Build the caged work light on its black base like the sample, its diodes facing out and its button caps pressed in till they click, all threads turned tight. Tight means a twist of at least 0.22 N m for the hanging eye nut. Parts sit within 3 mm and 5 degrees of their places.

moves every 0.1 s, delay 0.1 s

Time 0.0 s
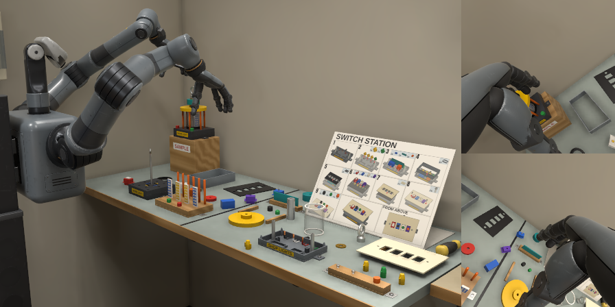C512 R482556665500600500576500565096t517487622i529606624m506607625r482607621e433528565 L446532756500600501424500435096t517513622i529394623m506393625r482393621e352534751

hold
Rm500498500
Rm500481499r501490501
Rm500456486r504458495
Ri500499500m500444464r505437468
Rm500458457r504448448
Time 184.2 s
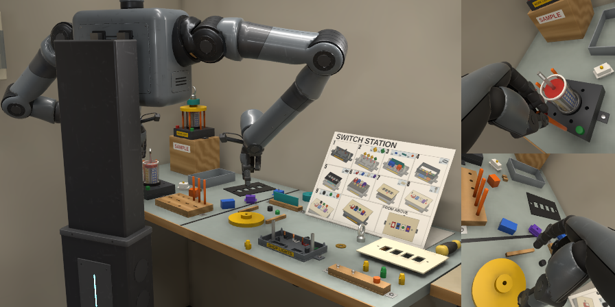C512 R513610654500600501504499600046t516504623i527588625m506544575r487540566e559510573 L416604720500600502514502401000t517462623i524447625m506449624r487459562e336548659

L487506529501485500500
L490505523500488500500
L494503515500493500500
L497501508501497501500
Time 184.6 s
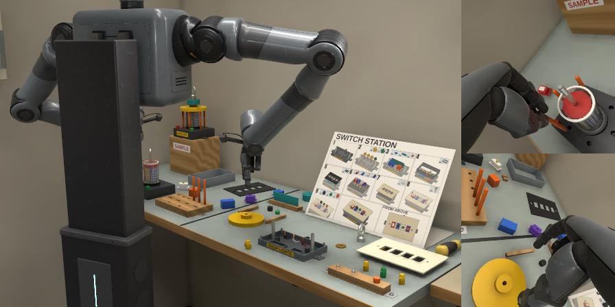C512 R514610654500600500505500600046t516504623i527588625m506544575r487540566e559510573 L412606730499600502531502405000t517462623i524447625m506449624r487459562e340551661

hold
L500500499500500500500
hold
hold
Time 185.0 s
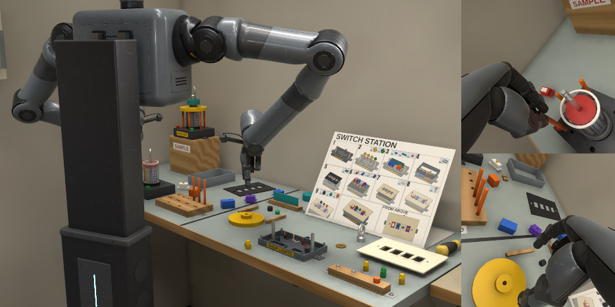C512 R513610654500600501505499600046t516504623i527588625m506544575r487540566e559510573 L412606730499600503532503405000t517462623i524447625m506449624r487459562e340551661

L502504499500500499500
L505508497
L505509497500500499500m500501500r500500499
L502507500
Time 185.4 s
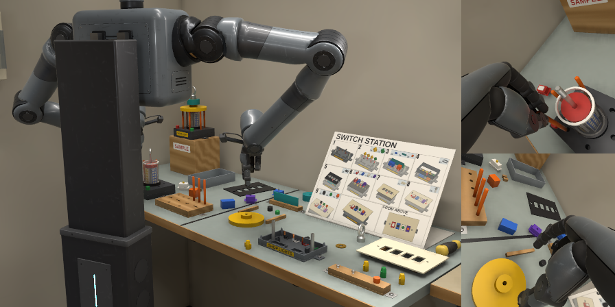C512 R513610654500600500504500600046t516504623i527588625m506544575r487540566e559510573 L413609730500600503532502405000t517462623i524447625m506449625r487459562e341553661

L500506500
L500505500
hold
hold
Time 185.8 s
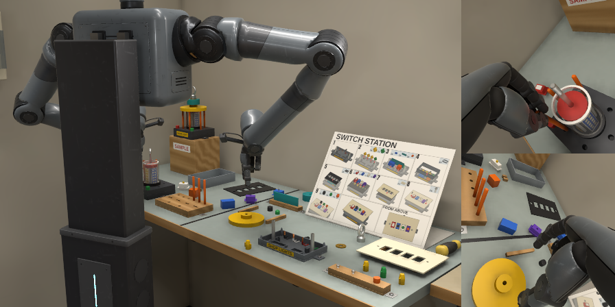C512 R513610654500600501504499600046t516504623i527588625m506544575r487540566e559510573 L413611730501600503532503405000t516462623i524447624m506449625r487459561e342553661

L499499500e498497502
L499496500e497496502
L500494500m500503498e498498501
L500494500e499499501
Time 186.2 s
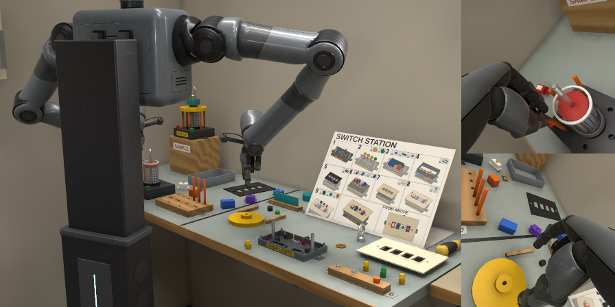C512 R513610654500600500505500600046t516504623i527588625m506544575r487540566e559510573 L413609730501600503532502405000t516462623i524447624m506449625r487459561e341552661

L500496500
hold
hold
hold
L500503500501500500500
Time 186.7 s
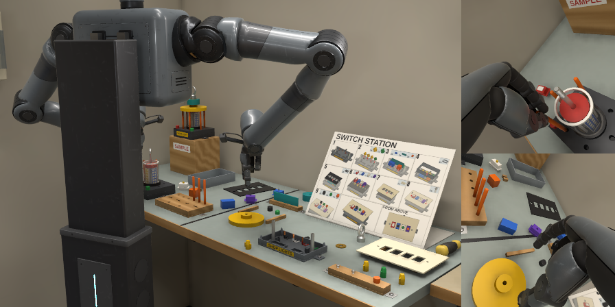C512 R513610654500600501504499600046t516504623i527588625m506544575r487540566e559510573 L413608730500600503532502405000t516462623i524447624m506449624r487459561e341552661

L500505500m500502499
L500506500
L500505500
L500504500
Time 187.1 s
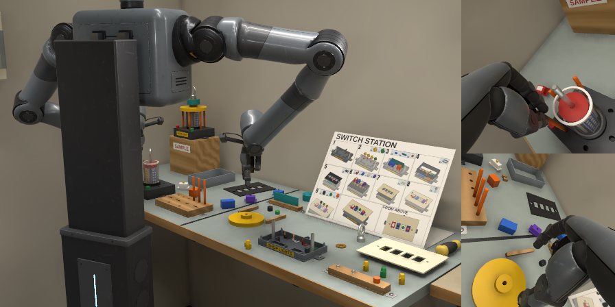C512 R513610654500600501505499600046t516504623i527588625m506544575r487540566e559510573 L413610730500600504532503405000t516462623i524447624m506449624r487459561e342553661

L500504500
hold
hold
hold
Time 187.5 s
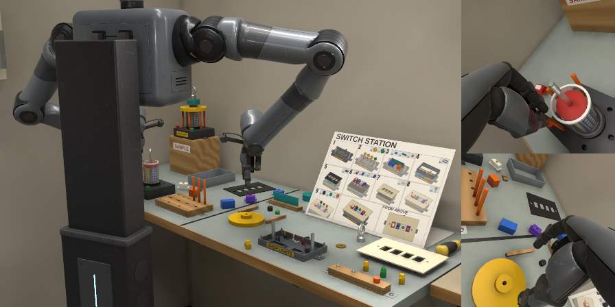C512 R513610654500600500505500600046t516504623i527588625m506544575r487540566e559510573 L413612730500600504532503405000t516462623i524447624m506449624r487459561e342553661

L500503500
L500507500
L500508500
L500506500t501497499i500502499m500501500
L500504500t500499500i500501500
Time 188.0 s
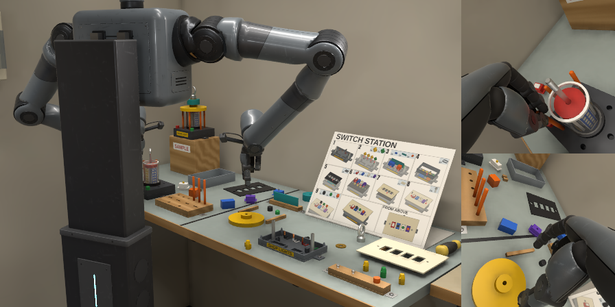C512 R513610654500600500505500600046t516504623i527588625m506544575r487540566e559510573 L413614730500600504532503405000t516462623i524447624m506449624r487459561e342554660

Lt500501500i500499500m500499500
Lt500501500i500499500
Lt500502500i500498500m500498500
Lt500503500i500497500m500497500
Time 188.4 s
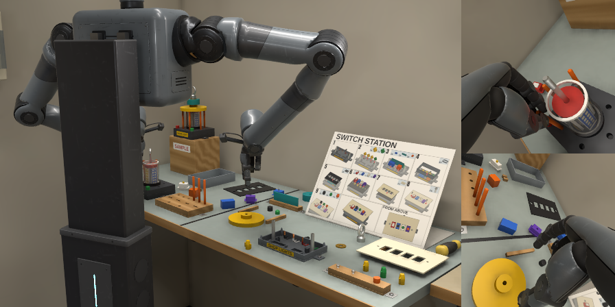C512 R513610654500600501504499600046t516504623i527588625m506544575r487540566e559510573 L413615730501600504532503405001t517464623i524445625m506448625r487459561e342554660

Lt500506500i501493500m500492500r500500501
Lt500506500i501490500m500487500r500501503
Lt500504500i501491500m500487500r500501504
Lm500492500r500501504
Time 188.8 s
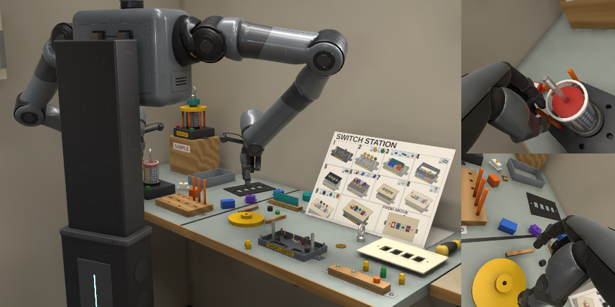C512 R513610654500600500504500600046t516504623i527588625m506544575r487540566e559510573 L413615730501600504532503405017t516470624i525436625m506436624r487460564e342554660

L500498500i500499500m500499500
L500490500i500502500m500503500r500500502
L500480499
L502471496500503500500e491490504
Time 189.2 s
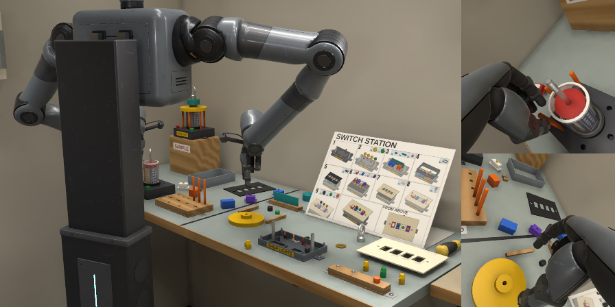C512 R513610654500600500504500600046t516504623i527588625m506544575r487540566e559510573 L413611730501600504532503405018t516470623i525436625m506436624r487460566e342553660

L507468490500507500500
L514476480500510500500
L522488470499511500500
L529498464499512500500
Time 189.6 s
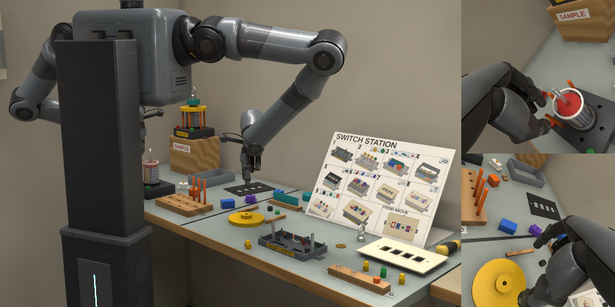C512 R513610654500600500504500600046t516504623i527588625m506544575r487540566e559510573 L419601721501600503519503402018t516470624i525436625m506436624r487460567e339550661

L533505462499512500500e510509500
L538507464499513500500
L541507467499513500500
L542507471499513500500
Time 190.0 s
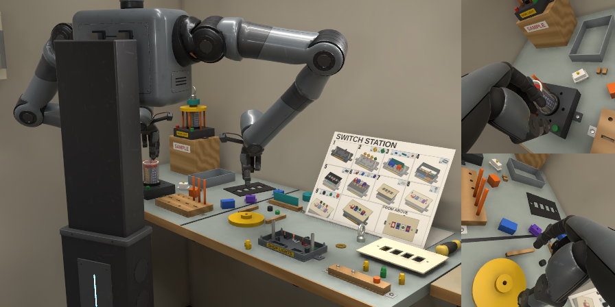C512 R513610654500600500504500600046t516504623i527588625m506544575r487540566e559510573 L436603706501600502499502400018t516470624i525436625m506436624r487460567e346556661

L544507473499513501500e529516507
L546507476499512500500e532514510
L546507479499512500500
L540506483499511500500
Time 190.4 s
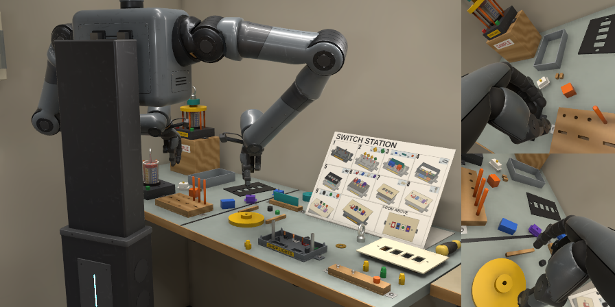C512 R514610654500600500505499600046t516504623i527588625m506544575r487540566e559510573 L455606695500600501480501402018t516470624i525436625m506436624r487460567e360563664

L533504487499509500500
L524503491499506500500
L515502494499504499500
L506501497
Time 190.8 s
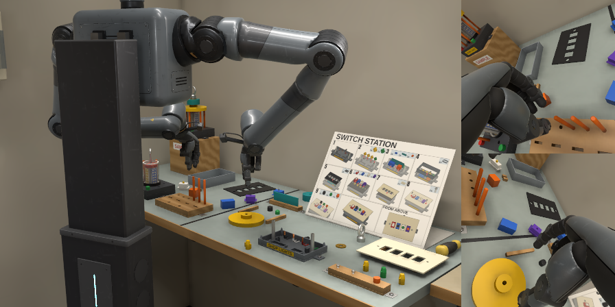C512 R514610654500600500505500600046t516504623i527588625m506544575r487540566e559510573 L467608690500600500470500404018t516470624i525436625m506436624r487460567e369566665

L501500500
hold
hold
hold
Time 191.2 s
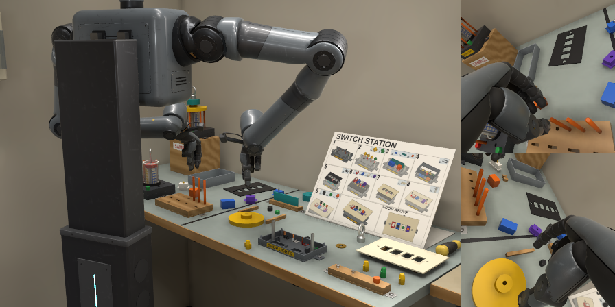C512 R513610654500600500504500600046t516504623i527588625m506544575r487540566e559510573 L467608690500600500470500405018t516470624i525436625m506436624r487460567e369566665

hold
hold
L500508499
L501516499e501500501
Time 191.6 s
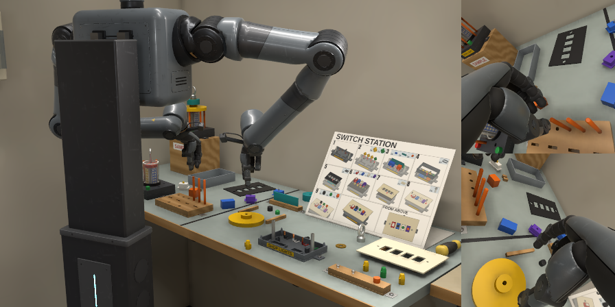C512 R513610654500600501504499600046t516504623i527588625m506544575r487540566e559510573 L467609690500600500470500405018t516470624i525436625m506436624r487460567e369566665

L501518500
L500516501
L500514500
L500512499
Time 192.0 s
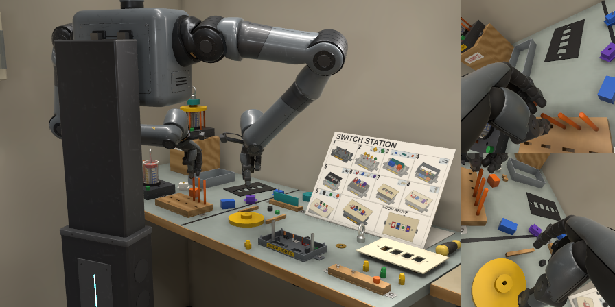C512 R514610654500600500504500600046t516504623i527588625m506544575r487540566e559510573 L467616690500600500470500405018t516470624i525436625m506436624r487460567e369566665

hold
hold
L500500500
Lt500495500i500505500m500505500
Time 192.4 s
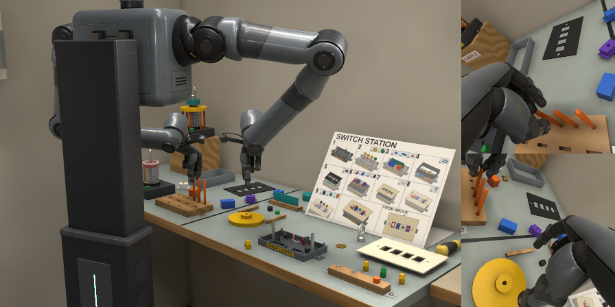C512 R514610654500600501504499600046t516504623i527588625m506544575r487540566e559510573 L467618690500600500470500405018t516470624i525436625m506436624r487460567e369566665

hold
Li500505500m500505500
Lt500496500i500505500m500505500
Lt500496500i500505500m500505500
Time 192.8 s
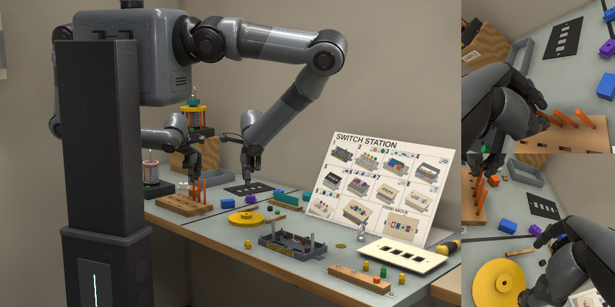C512 R514610654500600500505499600046t516504623i527588625m506544575r487540566e559510573 L467618690500600500470500405007t517465624i525442625m506442625r487460567e369566664

Lt500496500i499505500m500505500
Lt500495500i500505500m500505500
Lt500499499i500501499m500501499
Lt501496499i500502499m500501499r500500498
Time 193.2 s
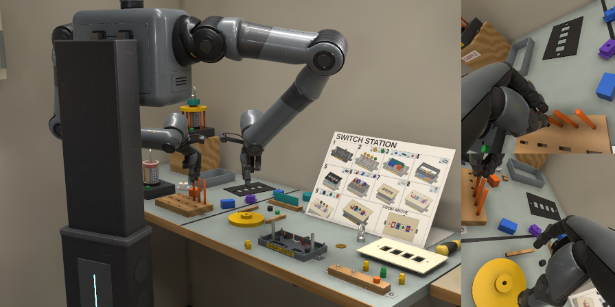C512 R513610654500600501505499600046t516504623i527588625m506544575r487540566e559510573 L467618690500600500470500405000t516463624i524446625m506446625r487460567e369566665

Lr500500497
L500495500t501495499i500504499m500503499
L500487500r500500497
L499483502
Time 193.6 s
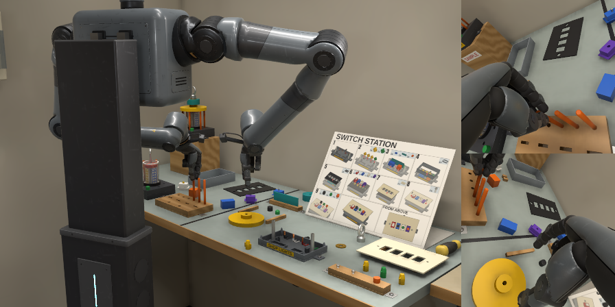C512 R513610654500600500504500600046t516504623i527588625m506544575r487540566e559510573 L467616690500600500470500405000t517462624i524446625m506447624r487460564e369566665

L497484505
L491488513501499500500e493495507
L483492524501497500500e486491509
L477494533500497500500e481489509
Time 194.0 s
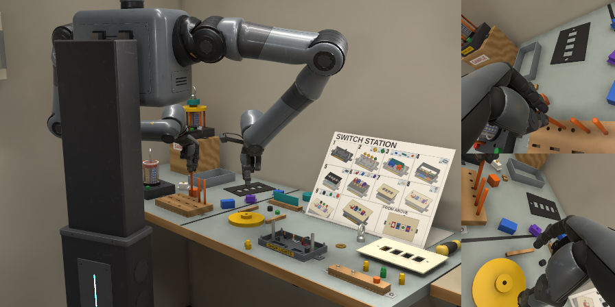C512 R514610654500600501505499600046t516504623i527588625m506544575r487540566e559510573 L463610696500600501472501404000t517462624i524447625m506447624r487460562e365564667

L473494539500497500500e478487508
L471495541501496500500e478485508
L471495541501496500500e479484508
L471496541501496500500e481485507
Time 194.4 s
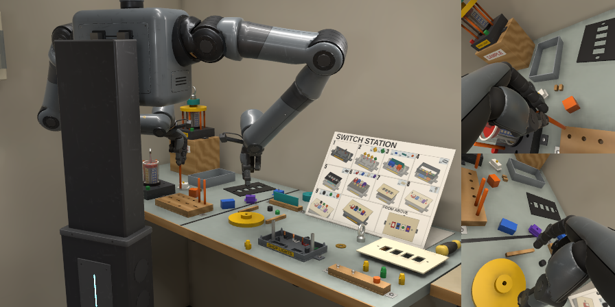C512 R513610654500600501504499600046t516504623i527588625m506544575r487540566e559510573 L451608714500600501477501403000t517462624i524447625m506447624r487460562e356557671

L472497541501496500500r500499499e483486507
L474498536501497500500e486487506
L478499531501497500500e489489504
L483500523501498500500e493492503
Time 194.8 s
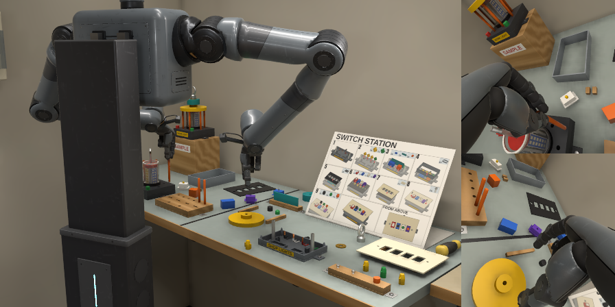C512 R513610654500600500504500600046t516504623i527588625m506544575r487540566e559510573 L440607730501600502482502402000t517462624i524447625m506447624r487459561e350552673

L489500515501498500500
L494500508
L498499504
hold
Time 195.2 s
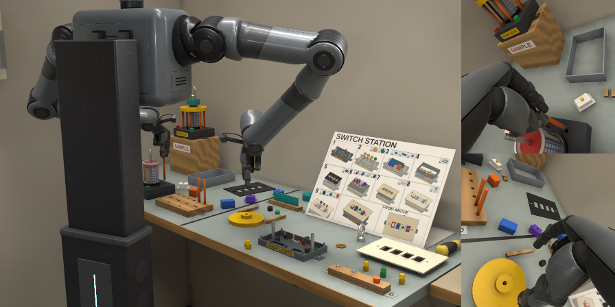C512 R513610654500600500504499600046t516504623i527588625m506544575r487540566e559510573 L437607735501600503484503401000t517462624i524447625m506447624r487459561e348550674

hold
hold
L498502500498500499500
L497505501496500499500
L497506502
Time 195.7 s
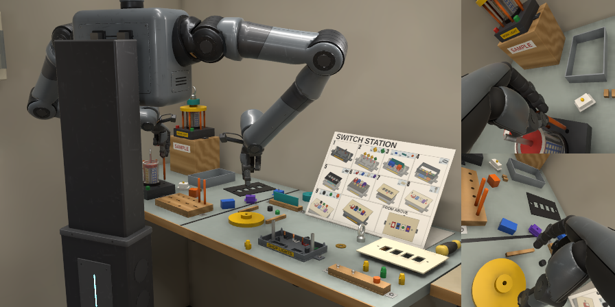C512 R514610654500600501505499600046t516504623i527588625m506544575r487540566e559510573 L436607735501600501484501401000t517462624i524447625m506447624r487459561e348550674

L499506501499500500500
hold
hold
hold
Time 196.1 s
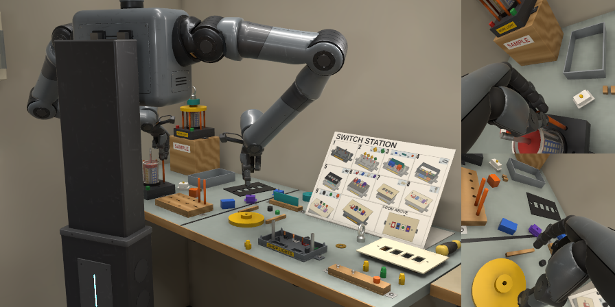C512 R514610654500600500505500600046t516504623i527588625m506544575r487540566e559510573 L436609735501600499484499401000t517462624i524447625m506447624r487459561e348550674

L499502500
L500504500500500499500
L500505500
L500505500
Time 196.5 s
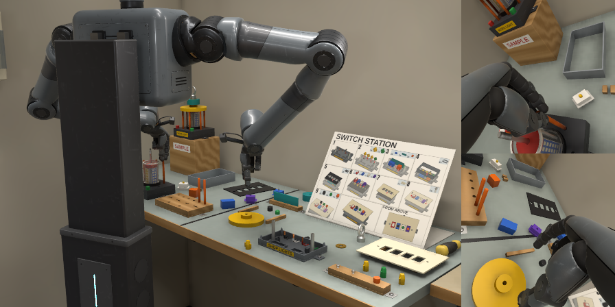C512 R513610654500600500505500600046t516504623i527588625m506544575r487540566e559510573 L436611735502600499484499401000t517462624i524447625m506447624r487459561e348551673

hold
hold
hold
L500503500
L500507500
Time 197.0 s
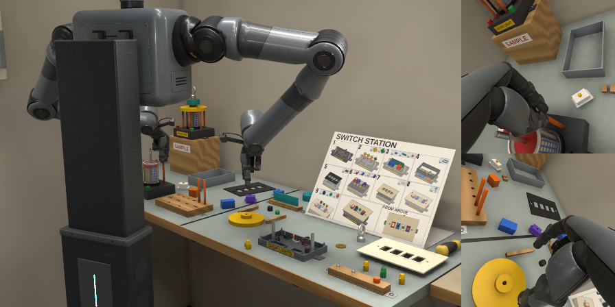C512 R514610654500600501504499600046t516504623i527588625m506544575r487540566e559510573 L436612735502600499484499401000t517462624i524447625m506447624r487459561e348551673

L500508500
L500506500
L500504500t500498499i500499500m500499500r500500501
Lt500504500i501494500m500494500r500501504
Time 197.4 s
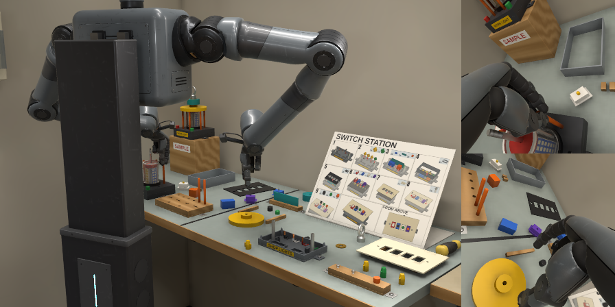C512 R513610654500600500504500600046t516504623i527588625m506544575r487540566e559510573 L436615735502600499484499401000t517462624i524447625m506447624r487459561e349552672

Lt500508500i501489500m500490500r500501505
Lt500508500i501491500m500491500
Lr500500502
Li500499500m500498500
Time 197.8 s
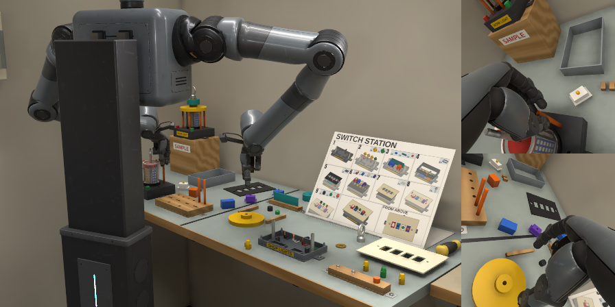C512 R513610654500600500504499600046t516504623i527588625m506544575r487540566e559510573 L436615735502600499484499401016t517469624i525437625m506437624r487460566e349552672

hold
L500498500
L500491500
L500485499500501500500
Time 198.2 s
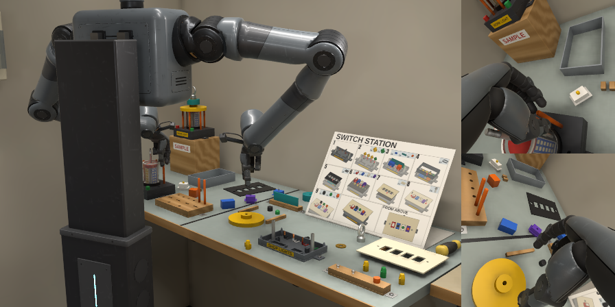C512 R513610654500600500505500600046t516504623i527588625m506544575r487540566e559510573 L436614735502600499484499401017t517470623i525436625m506436624r487460567e349552673

L503484495500504500500
L508488489500507500500e496493505
L515492479500512501500
L522496470500517501500
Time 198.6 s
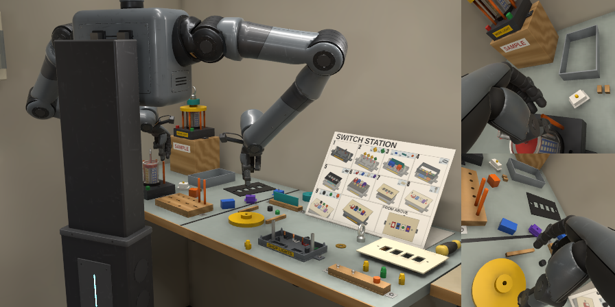C512 R513610654500600500504500600046t516504623i527588625m506544575r487540566e559510573 L438608732502600499476499403017t517470623i525436625m506436624r487460567e347549674

L525499465500518500500
L526500464500518500500
L526500464500518500500
L526499465500519500500
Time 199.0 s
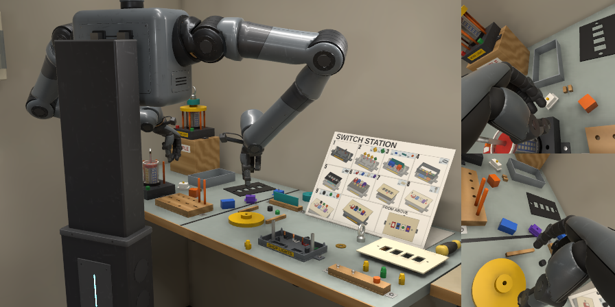C512 R513610654500600500504499600046t516504623i527588625m506544575r487540566e559510573 L449608716501600499451499413017t517470623i525436625m506436624r487460567e349551674

L525500465500519500500e507501506
L525500465500518500500e509502507
L525500465500518500500e512504506
L525500464500518500500e513505505
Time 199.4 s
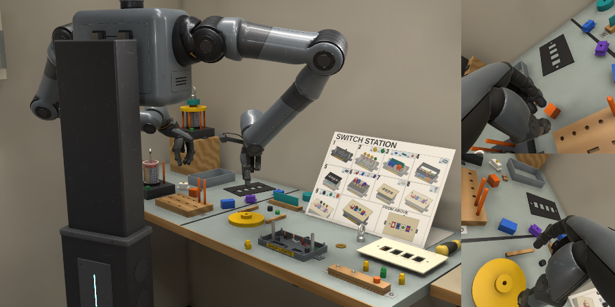C512 R513610654500600500505500600046t516504623i527588625m506544575r487540566e559510573 L460608701500600500428500430017t517470623i525436625m506436624r487460567e353552677

L524499467500517499500e514504505
L521499471500515499500e513504505
L515500479500511500500e511503505
L509500487500507500500
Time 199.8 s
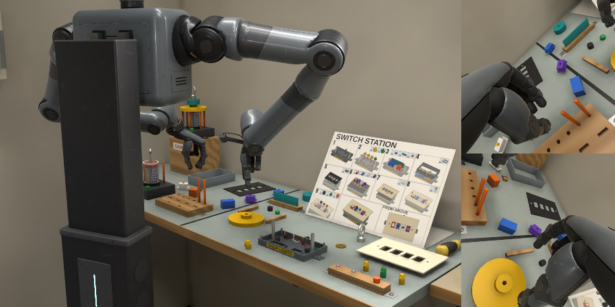C512 R514610654500600501505499600046t516504623i527588625m506544575r487540566e559510573 L470608687500600500414500450017t517470623i525436625m506436624r487460567e359554679

L504500494
hold
hold
hold
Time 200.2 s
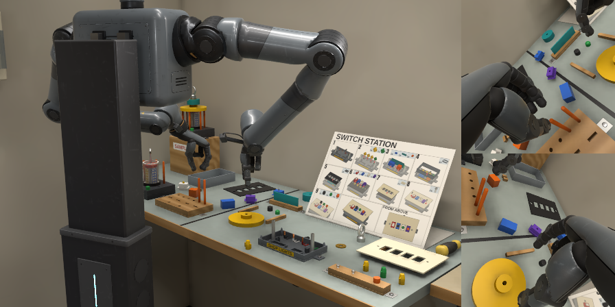C512 R513610654500600500504499600046t516504623i527588625m506544575r487540566e559510573 L472608685500600500412500453017t517470623i525436625m506436624r487460567e360554679

L499508500
L499516500
L499518500
L500516500
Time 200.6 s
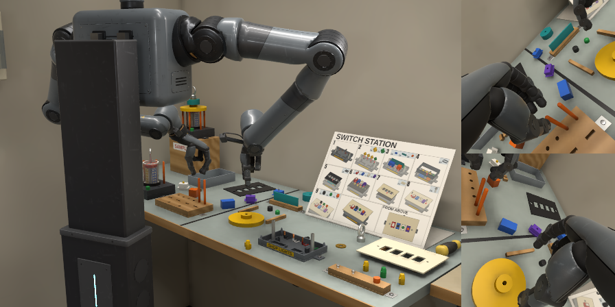C512 R514610654500600500504500600046t516504623i527588625m506544575r487540566e559510573 L471613685500600500412500453017t517470623i525436625m506436624r487460567e360556677

L500514500
L500512500
hold
L500502500
